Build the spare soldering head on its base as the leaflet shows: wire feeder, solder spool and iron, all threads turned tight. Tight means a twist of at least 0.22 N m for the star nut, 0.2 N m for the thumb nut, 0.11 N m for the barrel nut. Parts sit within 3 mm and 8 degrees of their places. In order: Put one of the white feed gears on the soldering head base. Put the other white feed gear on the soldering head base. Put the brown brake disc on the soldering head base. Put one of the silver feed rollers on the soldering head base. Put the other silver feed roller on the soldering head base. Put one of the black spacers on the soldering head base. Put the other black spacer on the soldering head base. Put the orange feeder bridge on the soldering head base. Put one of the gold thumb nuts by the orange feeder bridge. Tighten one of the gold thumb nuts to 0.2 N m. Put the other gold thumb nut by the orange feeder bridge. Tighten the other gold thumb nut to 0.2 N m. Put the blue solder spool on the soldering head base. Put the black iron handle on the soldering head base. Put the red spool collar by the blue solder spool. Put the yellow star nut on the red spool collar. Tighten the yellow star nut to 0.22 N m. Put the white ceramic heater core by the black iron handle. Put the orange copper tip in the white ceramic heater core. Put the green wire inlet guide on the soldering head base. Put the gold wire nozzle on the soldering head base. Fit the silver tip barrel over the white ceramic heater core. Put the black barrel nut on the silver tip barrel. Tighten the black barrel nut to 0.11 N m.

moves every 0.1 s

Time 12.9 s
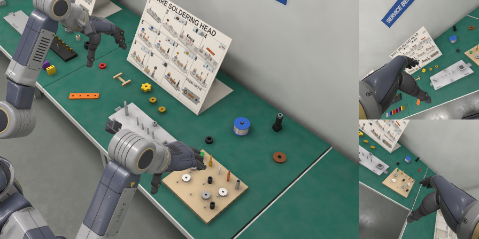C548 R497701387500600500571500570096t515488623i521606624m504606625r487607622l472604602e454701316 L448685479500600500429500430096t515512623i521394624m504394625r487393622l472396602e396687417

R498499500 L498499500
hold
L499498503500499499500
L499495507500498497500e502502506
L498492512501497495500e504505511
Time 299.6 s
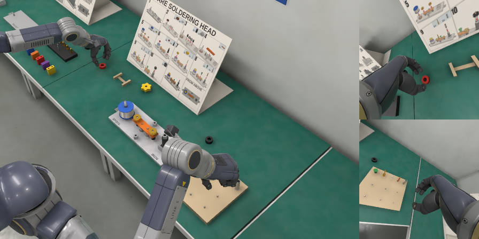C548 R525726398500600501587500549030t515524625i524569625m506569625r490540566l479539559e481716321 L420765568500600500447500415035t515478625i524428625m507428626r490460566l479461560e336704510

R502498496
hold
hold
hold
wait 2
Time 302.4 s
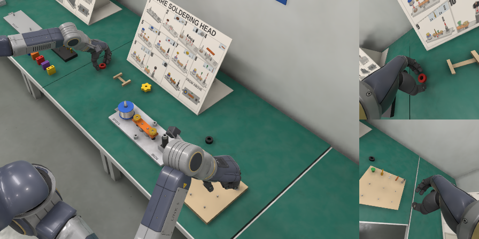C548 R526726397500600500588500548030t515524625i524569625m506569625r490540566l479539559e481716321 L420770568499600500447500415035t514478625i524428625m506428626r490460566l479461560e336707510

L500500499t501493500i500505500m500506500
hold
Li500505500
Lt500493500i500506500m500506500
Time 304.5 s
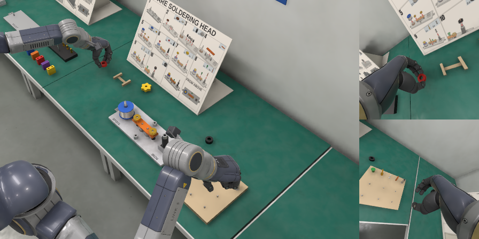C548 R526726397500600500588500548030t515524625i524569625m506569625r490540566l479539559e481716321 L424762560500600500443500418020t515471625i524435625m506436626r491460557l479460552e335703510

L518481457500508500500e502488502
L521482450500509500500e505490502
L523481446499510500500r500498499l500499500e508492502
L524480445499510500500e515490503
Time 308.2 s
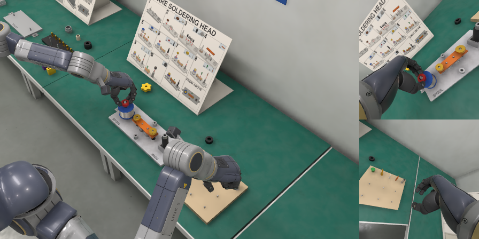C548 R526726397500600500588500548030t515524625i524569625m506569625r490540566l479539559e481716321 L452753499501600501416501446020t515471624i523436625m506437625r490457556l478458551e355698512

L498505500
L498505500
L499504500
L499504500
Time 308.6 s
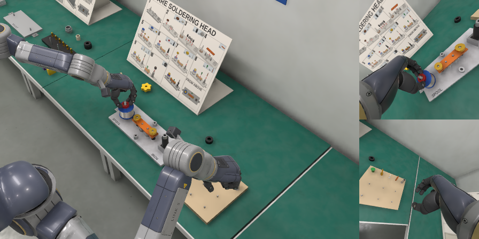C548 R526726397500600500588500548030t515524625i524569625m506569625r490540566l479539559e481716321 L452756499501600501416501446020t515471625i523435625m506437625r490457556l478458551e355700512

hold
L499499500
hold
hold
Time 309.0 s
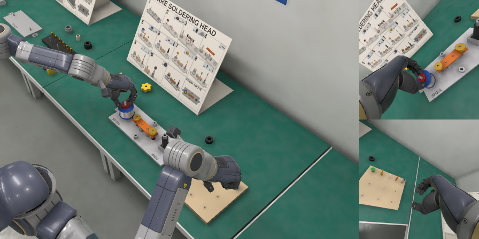C548 R526726397500600500588500548030t515524625i524569625m506569625r490540566l479539559e481716321 L452756499501600501416501446020t515471625i523435625m506437625r490457556l478458551e355700512

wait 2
Lt500487497
Lt500488497m500506498
L498500500500499500500t500494499i500503499m500503499
Lt501500500i500499500m500499500
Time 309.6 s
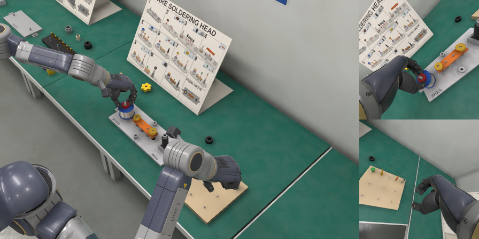C548 R526726397500600500588500548030t515524625i524569625m506569625r490540566l479539559e481716321 L452756499501600501416501445021t515472625i524435625m506437625r490457556l478458551e355700512

Lt500502500i500498500m500498500
Lt500503500i500497500m500497500
Lt500504500i500497500m500497500
Lt500509500i500492500m500491500r500501502l500501502
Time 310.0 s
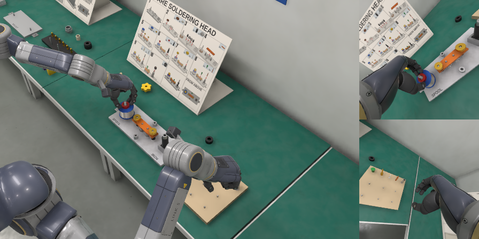C548 R526726397500600500587500548030t515524625i524569625m506569625r490540566l479539559e481716321 L452756499501600501416501445027t515474625i524431625m506433626r490457556l478458551e355700512

L499494500t500514500i500490500m500488500r500503503l501502503
L499485500t500515499r500502506l501502505
L501480503t500506500r500501504l500501503
L503479509500498500500t500500499r500500503
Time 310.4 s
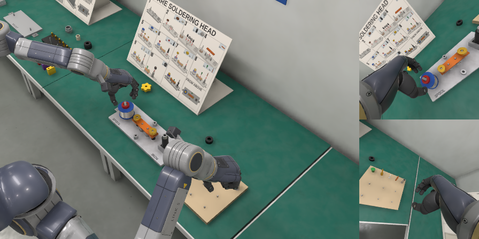C548 R526726397500600500587500548030t515524625i524569625m506569625r490540566l479539559e481716321 L452749500501600501417501445051t515488624i524422625m506422626r490460562l478460556e355698512

L508488520500493500500t500497500r500500502l500500502
L514502533500489500500r500500502e512498499
L518513542499487500500r500500502e518505497
L520518546499486500500r500500502l500500502e521509496
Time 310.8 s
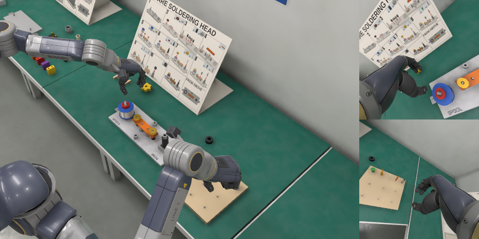C548 R526726397500600500588500548030t515524625i524569625m506569625r490540566l479539559e481716321 L459751516500600500427500431048t515485624i524422625m506422626r490460564l478460557e360697512

L519520545500486500500r500500502e523509495
L517521542501487499500r500500502e526513493
L514519534501489499500l501500501e521510493
L508518522500492500500
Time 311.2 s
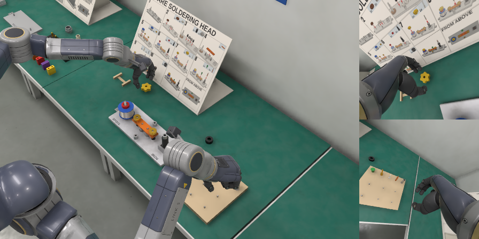C548 R526726397500600500587500548030t515524625i524569625m506569625r490540566l479539559e481716321 L466761533500600499441499419048t515485624i524422625m506422626r490460566l479461559e370701509

L504512512
L501504504501499499500
hold
hold
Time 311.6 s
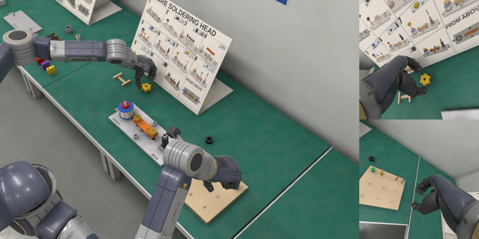C548 R526726397500600500587500548030t515524625i524569625m506569625r490540566l479539559e481716321 L467763535500600500443500418048t515485624i524422625m506422626r490460566l479461559e372703508

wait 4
L499499499
hold
hold
L499501500
L500506500500501500500
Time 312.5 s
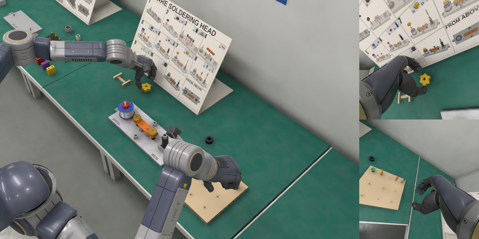C548 R526726397500600500588500548030t515524625i524569625m506569625r490540566l479539559e481716321 L467763534500600500443500418048t515485624i524422625m506422626r490460566l479461559e372703508

L500512501500502500500
L500514501
L499512500
L499507499
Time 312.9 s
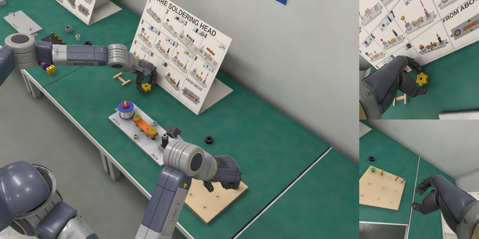C548 R526726397500600500588500548030t515524625i524569625m506569625r490540566l479539559e481716321 L467769535500600500441500419048t515485624i524422625m506422626r490460566l479461559e373706508

hold
hold
hold
Lt500495500i500505500m500505500
hold
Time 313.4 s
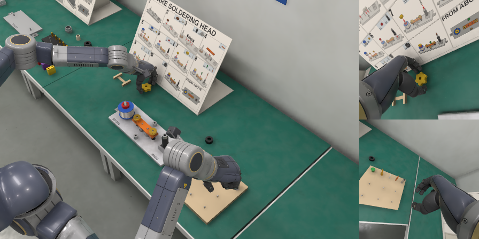C548 R526726397500600500587500548030t515524625i524569625m506569625r490540566l479539559e481716321 L467769535500600500441500419044t515483624i524424625m506424626r490460566l479461559e373707507

Li500505500m500505500
Lt500496500i500505500m500505500
Li500505500m500505500
Lt500496500i500505500m500505500
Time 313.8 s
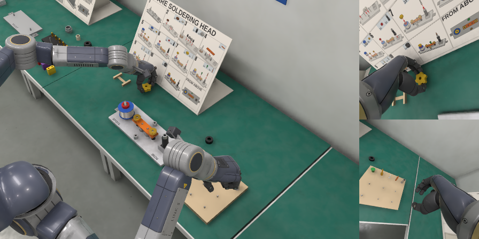C548 R526726397500600500588500548030t515524625i524569625m506569625r490540566l479539559e481716321 L467769535500600500441500419033t515479624i524430625m506430626r490460566l479461559e373707507

Lt500496500i500505500m500505500
Lt500501500i500501500m500503500
Lt500493499i499503499m500503499r500500499
Lt501485497i499506498m500506497r500500497l500500497
Lt502478494i499509497m500509496
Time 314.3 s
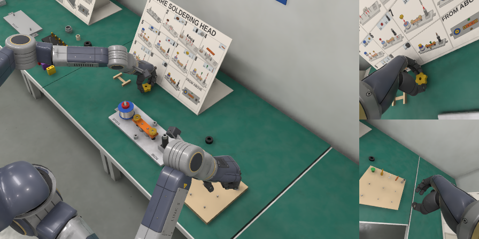C548 R526726397500600500588500548030t515524625i524569625m506569625r490540566l479539559e481716321 L467769535500600500441500419030t515478624i524432625m506432625r490460565l479461559e373707507

Lt502480495r500500497
Lt502480495i499511498m500510497r500500497l501500498
Lt501481495r500500497l501499498
Lr500500497l501499498
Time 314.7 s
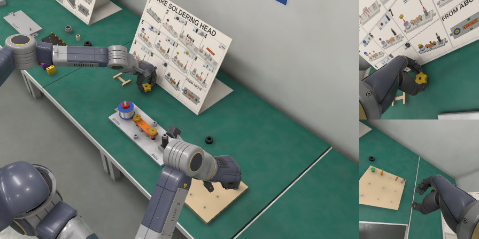C548 R526726397500600500588500548030t515524625i524569625m506569625r490540566l479539559e481716321 L467769535500600500441500419029t515477624i524433626m506432625r490460561l479460555e373707507

Lr500500497l500500498
hold
L499496500i498510497r500499497l500500498
L498489500
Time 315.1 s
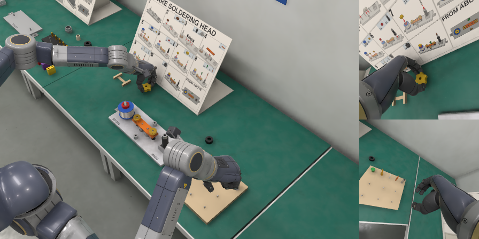C548 R526726397500600500588500548030t515524625i524569625m506569625r490540566l479539559e481716321 L467769535500600500441500419029t515477624i524433626m506432625r490460558l479460553e373706507

L497483498500497500500
L496478494500492500500t502480495r499499499l500499499e502486501
L494477488500486500500
L492477482500478500500
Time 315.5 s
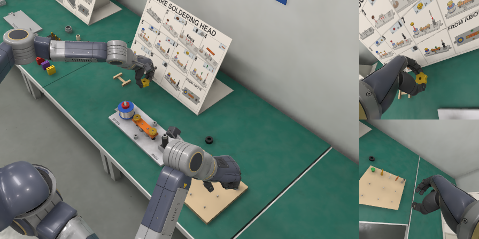C548 R526726397500600500588500548030t515524625i524569625m506569625r490540566l479539559e481716321 L466760532500600500452500412029t515477624i524433626m506433625r490459557l478459552e373701508

L490479478500473500500r500499499l500499499
L489483477500471500500e521490492
L488487476500469501500e525492489
L488490476500469501500e524495488
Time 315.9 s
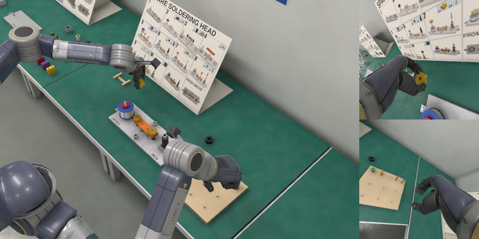C548 R526726397500600500588500548030t515524625i524569625m506569625r490540566l479539559e481716321 L462752522500600500494500400029t515477624i524433626m506433625r490458556l478458551e381697505

L488491476500469500500
L488490476499469501500
L488491476499469501500e523500485
L488492476500469501500e522491485
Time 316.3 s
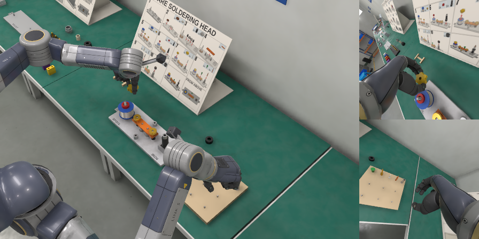C548 R526726397500600500588500548030t515524625i524569625m506569625r490540566l479539559e481716321 L457748511500600500540500408029t515477624i524433626m506433625r490458556l478458551e391697500

Re501500502 L488492476500469500500e519483486
L488493476499470500500e517473486
L489496480499474501500e514471486
L492500486500480500500e510481489
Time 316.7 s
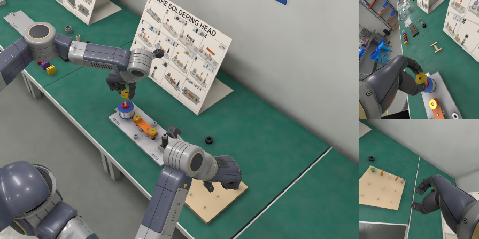C548 R526726397500600500587500548030t515524625i524569625m506569625r490540566l479539559e481716321 L453746501500600501575500434029t515477624i524433625m506433625r490458556l478458551e398686494

L494502491500487500500e506492493
hold
L498500500499499500500
L499500500
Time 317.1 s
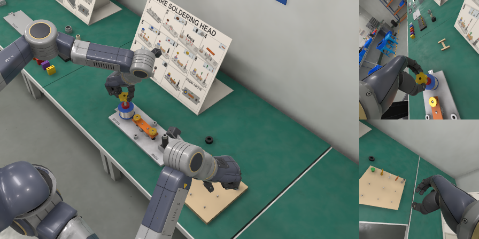C548 R526726397500600500588500548030t515524625i524569625m506569625r490540566l479539559e481716321 L452746499500600501582500443029t515477624i524433625m506433625r490458556l478458551e399684493

hold
L499500499
L499502499499500500500e501497498
L498504499e501496498
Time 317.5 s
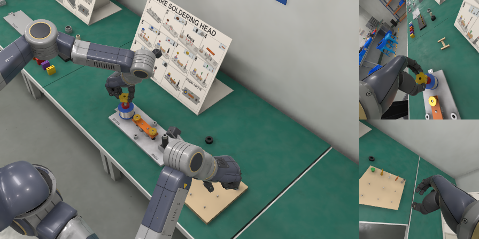C548 R526726397500600500588500548030t515524625i524569625m506569625r490540566l479539559e481716321 L452747499500600499582500443029t515477624i524433625m506433625r490458556l478458551e399684493

L498504500e501497498
L498504500e502499498
L499504500e501499498
L499505500e502498497
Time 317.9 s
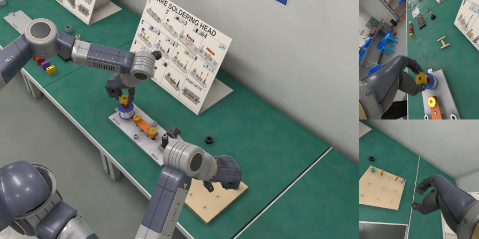C548 R526726397500600500587500548030t515524625i524569625m506569625r490540566l479539559e481716321 L452749499500600499582500443029t515477624i524433625m506433625r490458556l478458551e399682492

L499506499e502498497
L499505499e501499498
L499504500
L499504500
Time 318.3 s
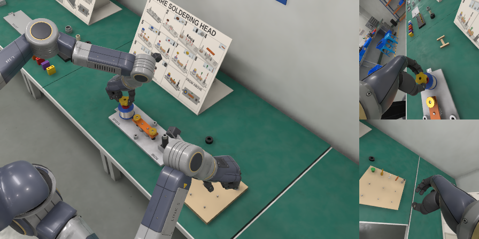C548 R526726397500600500587500548030t515524625i524569625m506569625r490540566l479539559e481716321 L452751499500600500582500443029t515476624i524432625m506432626r490458556l478458551e400682491

L499499500
hold
hold
hold
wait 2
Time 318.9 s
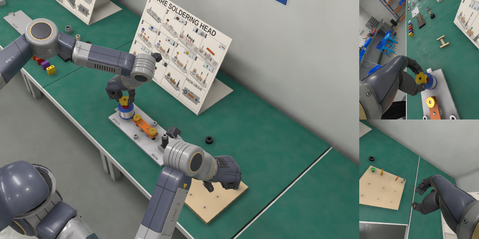C548 R526726397500600500588500548030t515524625i524569625m506569625r490540566l479539559e481716321 L452751499500600499582500443029t515476624i524432625m506432626r490458556l478458551e400682491

L499500499500523499500
L500500500500547499500t502482495r500499500e479482514
L500499500500554499500
L501500500500555500500e470480516
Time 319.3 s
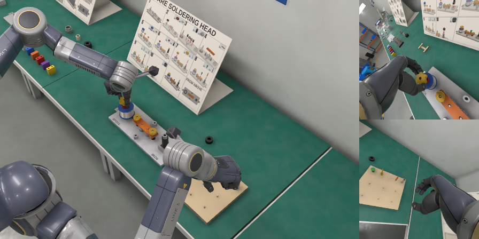C548 R526726397500600500587500548030t515524625i524569625m506569625r490540566l479539559e481716321 L452751499500600500530499405029t516476624i524432625m506432626r490457556l478458551e392676496

L501500499500555500500t501483496m499509497
L501499499500554500500i499510498e460486518
L500500498499554500500
L500500498499553499500e454495516
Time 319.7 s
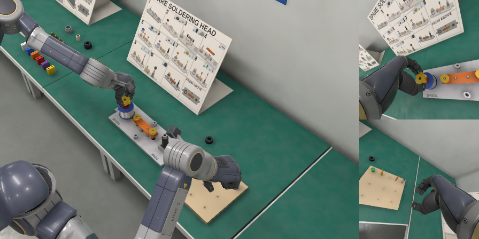C548 R526726397500600500587500548030t515524625i524569625m506569625r490540566l479539559e481716321 L452751499499600500449499414029t515476624i524432626m505432626r490457556l478458551e375670504

L500500497499549499500
L499500497499544499500e462516514
L499500497499540500500
L499500497499536500500
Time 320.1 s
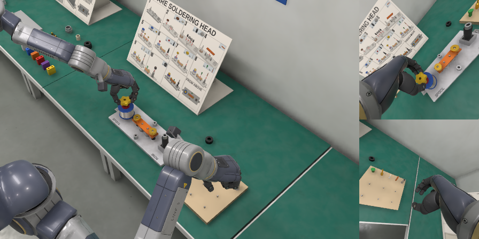C548 R526726397500600500587500548030t515524625i524569625m506569625r490540566l479539559e481716321 L453751499499600500407499464029t515476624i524432626m505432626r490457556l478458551e358673509

L499500498499533500500
L499500498499531500500
L499500498499531500500
L499500498499533499500
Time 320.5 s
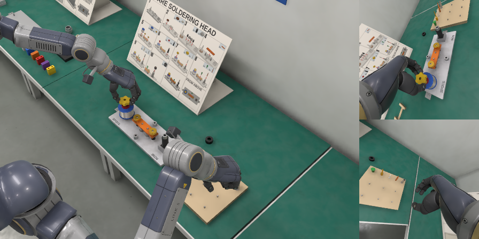C548 R526726397500600500587500548030t515524625i524569625m506569625r490540566l479539559e481716321 L453751498499600500401499512029t515477624i524432626m505433626r490457556l478458551e352683512

L498500498500534499500
L498500498500538500500
L498500498500543501500
L498500498500548500500e537515494
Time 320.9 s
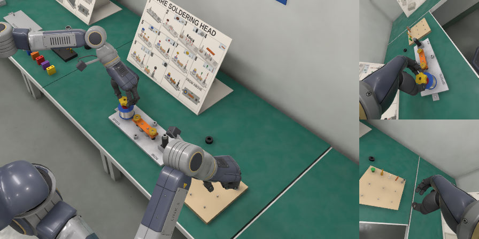C548 R526726397500600500588500548030t515524625i524569625m506569625r490540566l479539559e481716321 L453751498499600500426500567029t515477624i524433626m505433626r490457556l478458551e357699512

L497500498501552500500
L497500499501554500500
L497500499500555500500e559495478
L498500499500544500500
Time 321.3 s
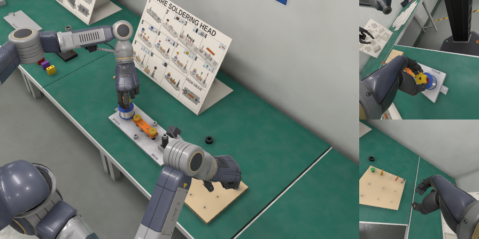C548 R526726397500600500587500548030t515524625i524569625m506569625r490540566l479539559e481716321 L452751498501600500497500600029t516477624i524433626m505433625r490457556l478458551e379699506

L498499499501522500500
Lt500482495i499508497m501507497
hold
L498499500501500501500
